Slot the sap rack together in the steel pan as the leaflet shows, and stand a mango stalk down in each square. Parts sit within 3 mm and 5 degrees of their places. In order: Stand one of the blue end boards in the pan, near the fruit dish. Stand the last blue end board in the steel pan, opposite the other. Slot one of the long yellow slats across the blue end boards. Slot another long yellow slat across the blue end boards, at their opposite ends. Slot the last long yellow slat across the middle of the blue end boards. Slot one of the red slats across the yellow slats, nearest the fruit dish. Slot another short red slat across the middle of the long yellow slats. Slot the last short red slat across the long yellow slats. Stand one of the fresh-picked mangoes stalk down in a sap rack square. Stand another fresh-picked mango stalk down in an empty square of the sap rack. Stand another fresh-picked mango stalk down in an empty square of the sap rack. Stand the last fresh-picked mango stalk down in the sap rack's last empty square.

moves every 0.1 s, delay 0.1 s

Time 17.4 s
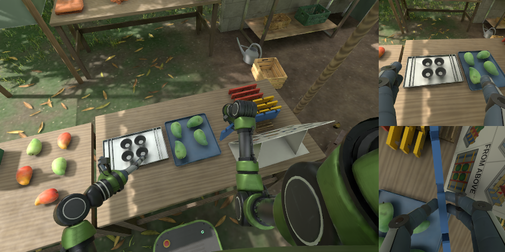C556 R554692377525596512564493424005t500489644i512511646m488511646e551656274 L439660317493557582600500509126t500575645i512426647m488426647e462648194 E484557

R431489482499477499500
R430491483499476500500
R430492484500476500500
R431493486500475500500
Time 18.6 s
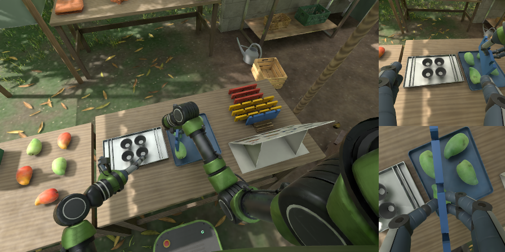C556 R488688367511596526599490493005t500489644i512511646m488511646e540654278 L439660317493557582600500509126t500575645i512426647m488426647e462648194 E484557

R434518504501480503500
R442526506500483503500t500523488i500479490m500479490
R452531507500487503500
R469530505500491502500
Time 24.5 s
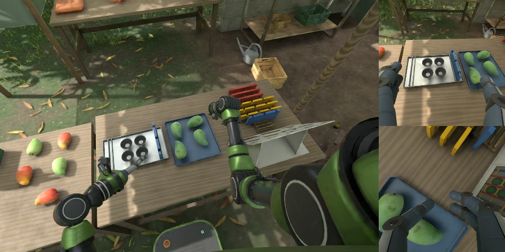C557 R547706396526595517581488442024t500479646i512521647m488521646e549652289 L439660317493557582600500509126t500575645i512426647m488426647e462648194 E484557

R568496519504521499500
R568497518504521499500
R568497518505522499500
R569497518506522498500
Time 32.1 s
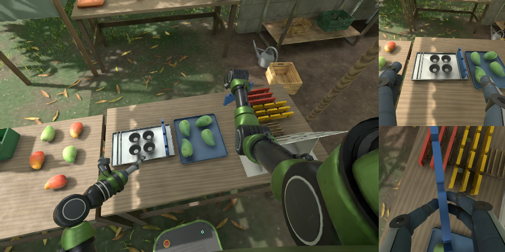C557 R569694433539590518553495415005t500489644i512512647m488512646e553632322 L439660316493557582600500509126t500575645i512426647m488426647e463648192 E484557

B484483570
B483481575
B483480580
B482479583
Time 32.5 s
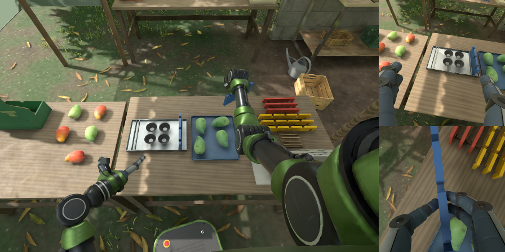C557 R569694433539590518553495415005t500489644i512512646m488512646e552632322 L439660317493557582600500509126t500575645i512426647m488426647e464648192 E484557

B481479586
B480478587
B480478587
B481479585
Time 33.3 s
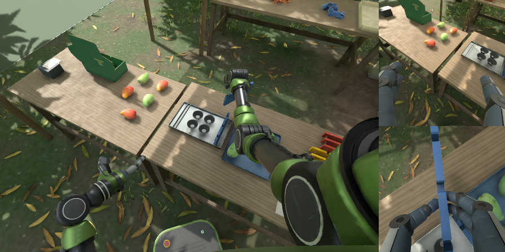C556 R569693433539590518552495415005t500489644i512512646m488512646e552632323 L439660317493557582600500509126t500575645i512426647m488426647e464648192 E484557

B486485561
B488487554
B490489545
B492492536
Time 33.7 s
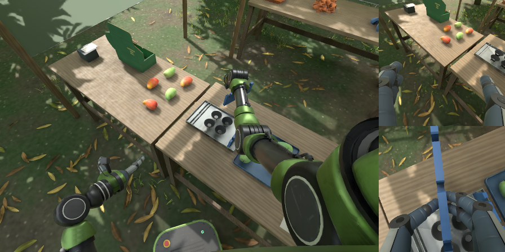C556 R569693433539590518552495415005t500489644i512512647m488512646e553632322 L439660317493557582600500509126t500575645i512426647m488426647e461648194 E484557

B494494526
B496496516
B498498507
hold
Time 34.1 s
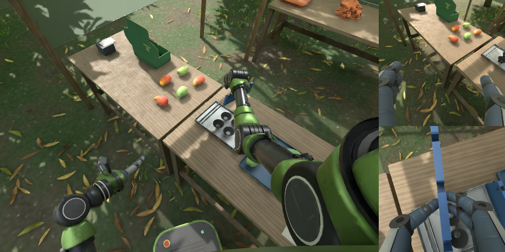C557 R569694433539590518552495415005t500489644i512512647m488512646e553632322 L439660317493557582600500509126t500575645i512426647m488426647e462648193 E484557

Rt500522489i500477488m500479490
hold
hold
hold
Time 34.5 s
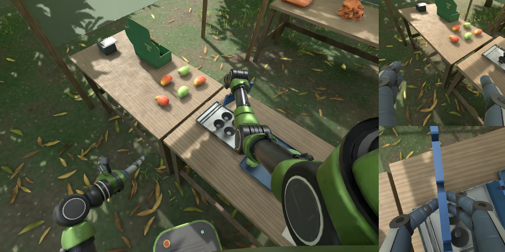C557 R569694433539590518553495415005t500489644i512512646m488512646e553632322 L439660317493557582600500509126t500575645i512426647m488426647e462648193 E484557

R495501497500499500500
R489504495500497500500
R478509492501494499500
R467513489501492499500
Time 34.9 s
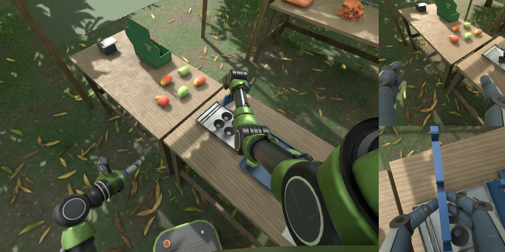C557 R567695433538591519554495416005t500489644i512512646m488512646e553632321 L439660317493557582600500509126t500575645i512426647m488426647e462648193 E484557

R455517485501490498500
R448518484501489499500
R444520482501489499500
R444519482501491499500
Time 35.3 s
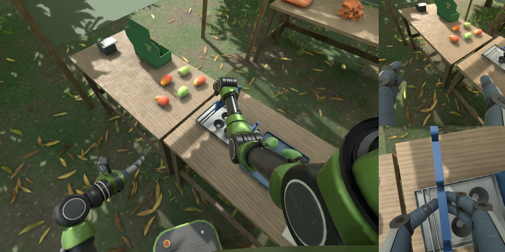C557 R553701429537590524563495423005t500489644i512512646m488512646e549637317 L439660317493557582600500509126t500575645i512426647m488426647e462648193 E484557

R448520483500493499500
R455519485500495500500
R468517490500496500500
R480513493
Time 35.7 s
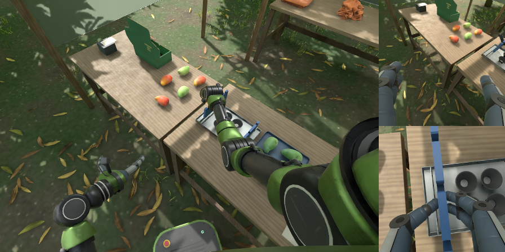C557 R536708424536589527569494428005t500489644i512512646m488512646e543639313 L439660317493557582600500509126t500575645i512426647m488426647e462648193 E484557

R491508496
hold
hold
hold
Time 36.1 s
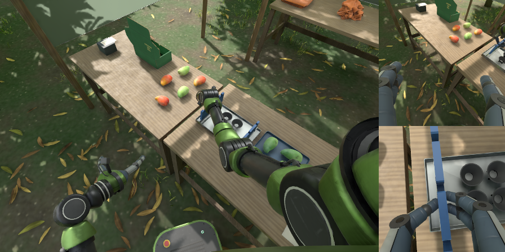C557 R533711423535589528570494429005t500489644i512512646m488512646e541639312 L439660317493557582600500509126t500575645i512426647m488426647e462648193 E484557

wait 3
R501498499
hold
hold
R500503499
R500508500
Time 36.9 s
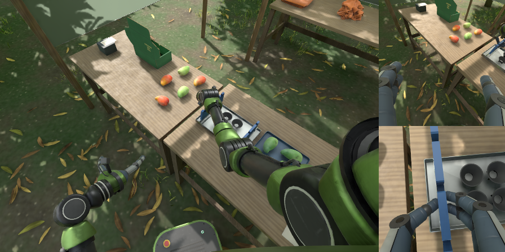C557 R533711423535589528570494429005t500489644i512512646m488512646e541639312 L439660317493557582600500509126t500575645i512426647m488426647e462648193 E484557

R500514500501501500500
R500517501
R500519499
R500518499t500521490
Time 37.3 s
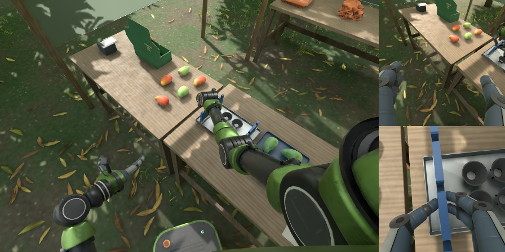C557 R533716423535589528570495428005t500489644i512512646m488512646e541638314 L439660317493557582600500509126t500575645i512426647m488426647e462648193 E484557

R500515499
R500512498
R500509498
R500507499
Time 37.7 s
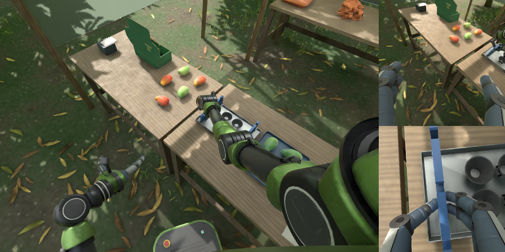C557 R533721424536589528570495428005t500489645i512511646m488512646e540635317 L439660317493557582600500509126t500575645i512426647m488426647e462648193 E484557

R501506498
R501506498499500500500
hold
hold
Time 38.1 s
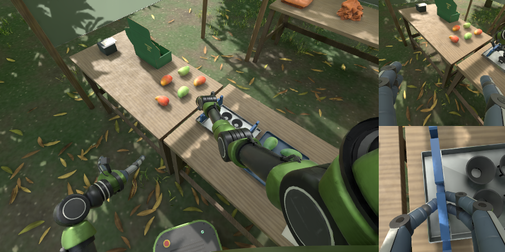C556 R533721425536589529570495428005t500489645i512511646m488512646e540634320 L439660317493557582600500509126t500575645i512426647m488426647e462648195 E484557

hold
hold
R502502497
R502497497
R502491498
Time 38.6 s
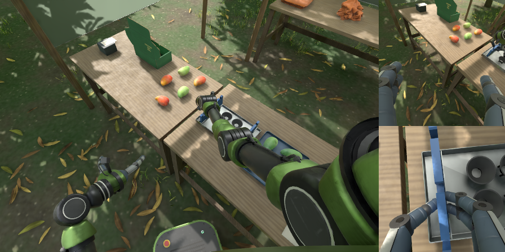C556 R533721425536589529570495428005t500489645i512511646m488512646e540634320 L439660317493557582600500509126t500575645i512426647m488426647e462648195 E484557

R501483499500500500500
R500477499
R500475498501500500500
R500478498
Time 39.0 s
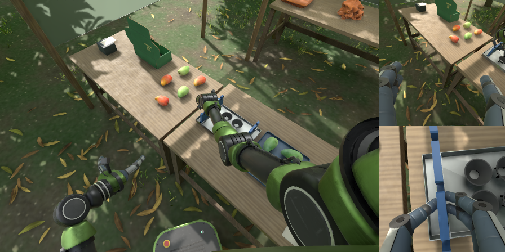C557 R533717424536589528570495428005t500488645i512511646m488511646e540637315 L439660317493557582600500509126t500575645i512426647m488426647e462648193 E484557

R500482499
R500489499
hold
hold
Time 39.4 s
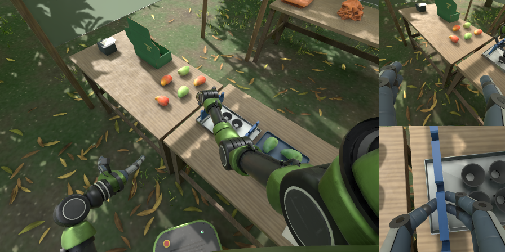C557 R533712424536589529570495428005t500488645i512511646m488511646e541639313 L439660317493557582600500509126t500575645i512426647m488426647e462648194 E484557

R500498499
hold
hold
R500504498501500502500
R500511498501499503500
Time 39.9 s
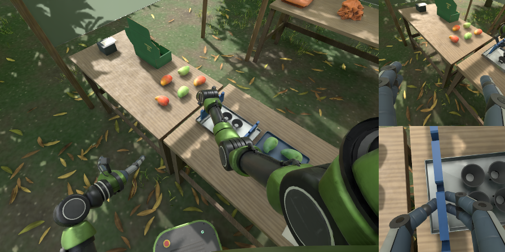C557 R533711424536589529570495428005t500488645i512511646m488511646e541639313 L439660317493557582600500509126t500575645i512426647m488426647e462648193 E484557

R501518497501499504500
R501520497500499504500
R500519498
R500517498
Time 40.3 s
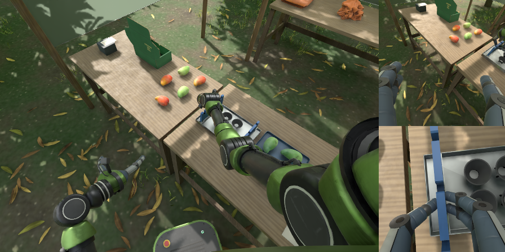C557 R533716424532590529570498429005t500488645i512511646m488511646e542638313 L439660317493557582600500509126t500575645i512426647m488426647e462648193 E484557

R499514498
R500511498
hold
hold
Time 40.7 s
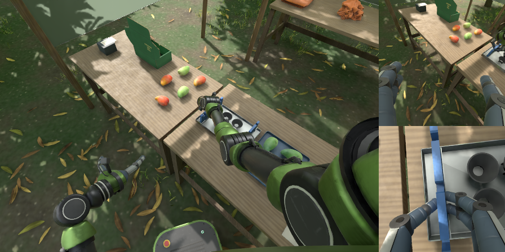C557 R533722423531591529571499429005t500488645i512511646m488511646e541636316 L439660317493557582600500509126t500575645i512426647m488426647e462648193 E484557

R500500499
hold
hold
hold
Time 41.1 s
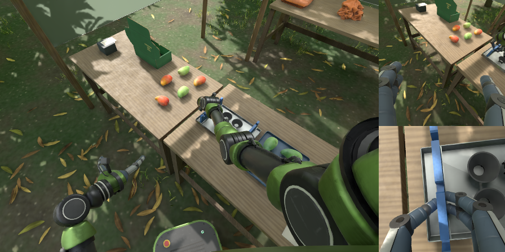C556 R533723424531591529571499429005t500488645i512511646m488511646e541636317 L439660317493557582600500509126t500575645i512426647m488426647e462648194 E484557

Rt500512495i500489495m500489495 L496499502499498500500
R500499499t500499500i500499500m500499500 L490497506498497500500
Rt500498500i500501500m500501500 L478494511496494500500
R500497499t500498500i500502500m500503500 L467490514494491500500
R500493500t500497500i500504500m500504500 L454486513494488500500
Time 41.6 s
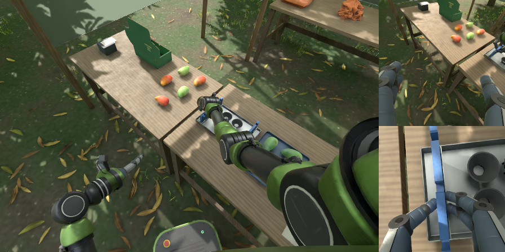C556 R533723424531591529571499429009t500486645i512512646m488513646e541636317 L436659319490559580599500512126t500575645i512426647m488426647e461649197 E484557

R500486499t500493500i500507500m500507500 L446483510495487500500
R500479499 L441481504497487500500
R502474497 L440480498499487500500
R507474494500502500500 L440479493500486501500
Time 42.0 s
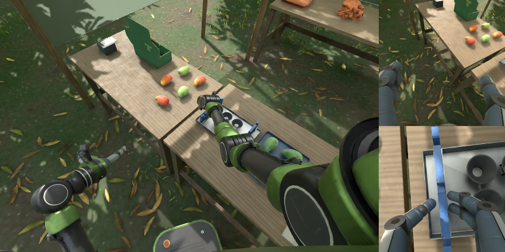C557 R533719423531591529571499429021t500480645i512518646m488519646e542638314 L420655322480564574597501525126t500575645i512426647m488426647e457654210 E484557

R516477488499505500500 L441479489502486501500
R530482479498510501500 L442479486503485501500
R543487470496513501500 L443479484504485501500
R552490464496516501500 L448481482504485502500
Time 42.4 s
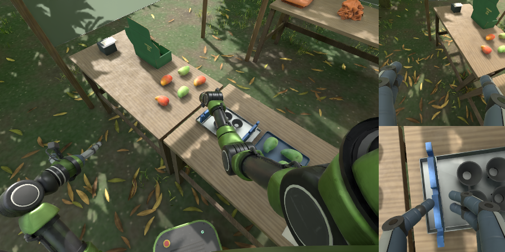C557 R537712420532591527567499426024t500479645i512520646m488520646e544642308 L400648320468563571592501540126t500575645i512426647m488426647e454656220 E484557

R556492461495517501500 L454482482504486502500
R557494460495517501500 L466486484504488502500
R558495459495517501500 L477490489503491502500
R557496459496517501500 L488495493
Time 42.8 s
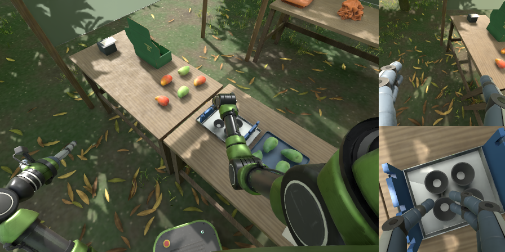C557 R553709410534592518555496416024t500479645i512520646m488520646e549648298 L384643315458559568585500553126t500575645i512426647m488426647e451656225 E484557

R557496459496517501500
R557496459496516501500
R557497458496516502500
R557497458496516502500
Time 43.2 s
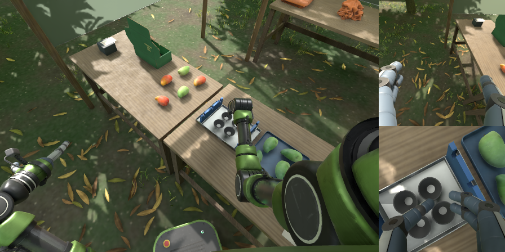C557 R571708396534594507538493408024t500479645i512520646m488520646e554652289 L380641314453557567582500557126t500575645i512426647m488426647e451656225 E484557

R556497458496516502500
R556497458496515502500
R556497458497515502500
R556498457497514502500
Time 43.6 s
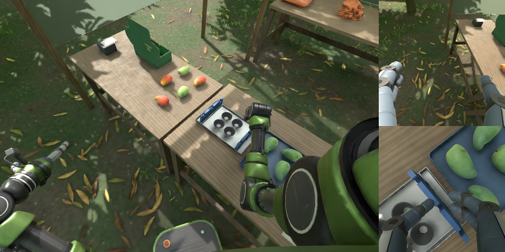C557 R592707380531595495519489402024t500479645i512520646m488520646e557654282 L380641314453557567582500558126t500575645i512426647m488426647e451656225 E484557

R556498457498514502500
R556498456498514502500
R555499456498514502500
R555499456498514502500
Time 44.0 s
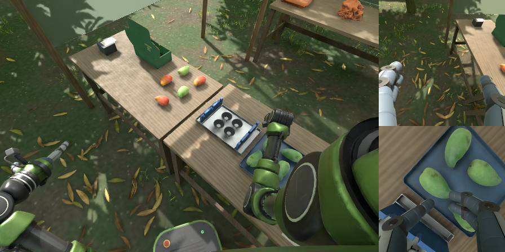C557 R611707366527596488503487401024t500479645i512520646m488520646e560655277 L380641314453557567582500558126t500575645i512426647m488426647e451656225 E484557

R555499456498514502500
R555500455498513502500
R555500455498513501500
R554500454499513501500
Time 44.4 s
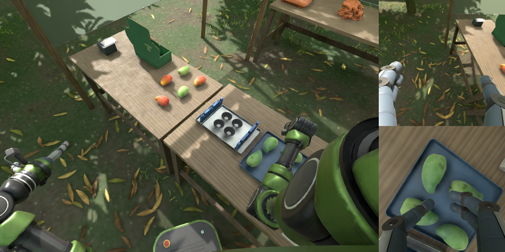C556 R627707353522596483489485402024t500479645i512520646m488520646e563655275 L380641314453557567582500558126t500575645i512426647m488426647e451656226 E484557

R554500455499513501500
R554500454500512501500
R554501454500512501500
R553501453500512501500
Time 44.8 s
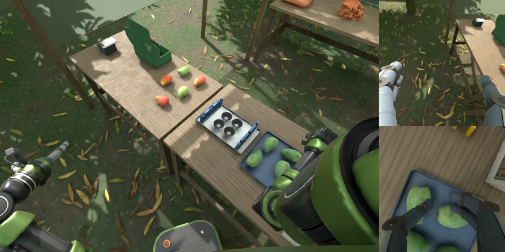C556 R647707336517596479473484405024t500479645i512520646m488520646e568654274 L380641314453557567582500558126t500575645i512426647m488426647e451656226 E484557

R552501453500512501500
R552501452500512500500
R552502452501511500500
R551502451501511499500
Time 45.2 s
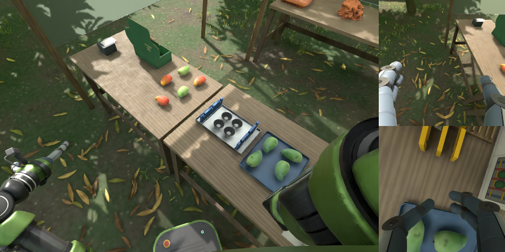C556 R664708321512596477461483410024t500479645i512520646m488520646e576652274 L380641314453557567582500558126t500575645i512426647m488426647e451656226 E484557

R551502451502511499500
R550503450502511498500
R549504450502511498500
R548505448502510497500
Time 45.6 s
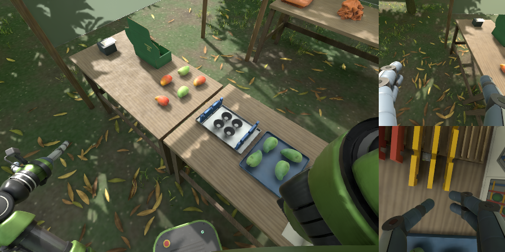C556 R681709305510597477449485415024t500479645i512520646m488520646e586649272 L380641314453557567582500558126t500575645i512426647m488426647e450656226 E484557

R547506448502510496500
R546507447503510495500
R544509447503510494500
R539511449504509493500
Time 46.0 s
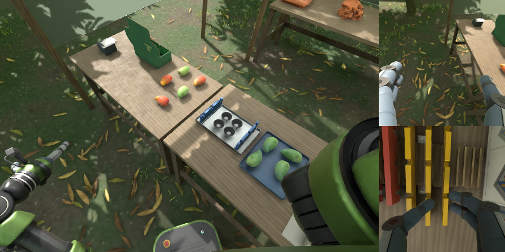C556 R697711288511597479439489421024t500479645i512520646m488520646e597644268 L380641314453557567582500558126t500575645i512426647m488426647e450656226 E484557

R533513453504507492500
R523514464503505493500
R514512476502503495500
R505508488501502497500
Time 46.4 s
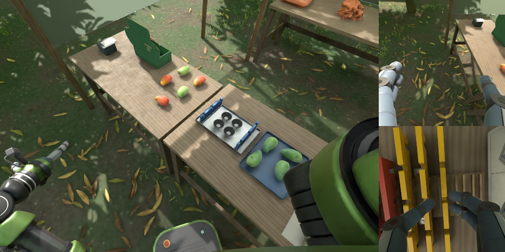C556 R709716272516597482432498427024t500479645i512520646m488520646e605639263 L379641314453557567582500558126t500575645i512426647m488426647e450656226 E484557

R501504495
R499501498
hold
hold
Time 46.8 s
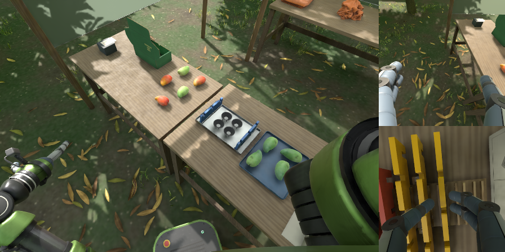C556 R711718269518597482430500428024t500479645i512520646m488520646e606638262 L379641314453557567582500558126t500575645i512426647m488426647e450656226 E484557

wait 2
L498500499
R498499500
hold
L498500499
hold
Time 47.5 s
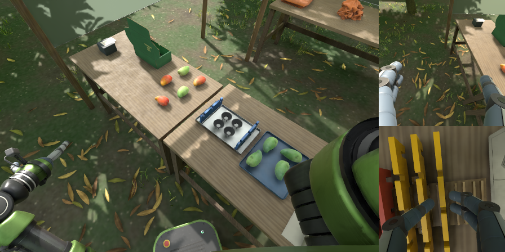C556 R711718269518597482430500428024t500479645i512520646m488520646e606639262 L379641314453557567582500558126t500575645i512426647m488426647e450656226 E484557

hold
R499504500
R498510500
R498517500500500499500
R498521500
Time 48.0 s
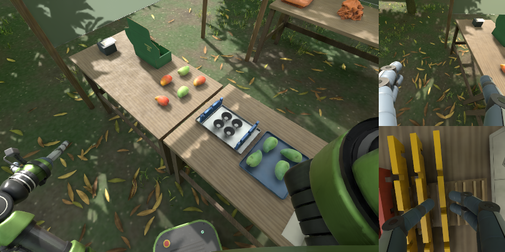C556 R711719270518597482430500428024t500479645i512520646m488520646e606638262 L379641314453557567582500558126t500575645i512426647m488426647e450656226 E484557

R499521500
R500517499
R499511499
hold
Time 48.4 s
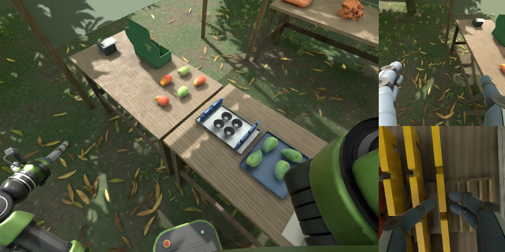C556 R711726270519597482430500428024t500479645i512520646m488520646e610636262 L379641314453557567582500558126t500575645i512426647m488426647e450656226 E484557

hold
hold
Rt500504500i500496500m500497500
R499500500m500496500 L499500499
R500501500t500504500i500496500m500496500
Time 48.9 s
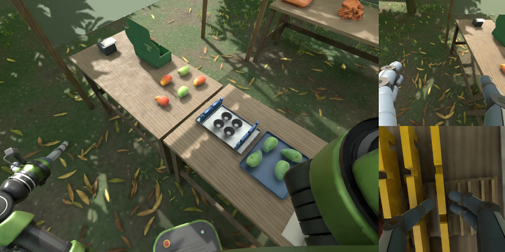C556 R711728270519597482430500428023t500479645i512519646m488520646e611635262 L379641314453557567582500558126t500575645i512426647m488426647e450656226 E484557

Rt500504500i500496500m500496500
R499501499t500504500i500496500m500496500
R499500499t500504500i500496500m500496500
Rt500504500i500495500m500496500
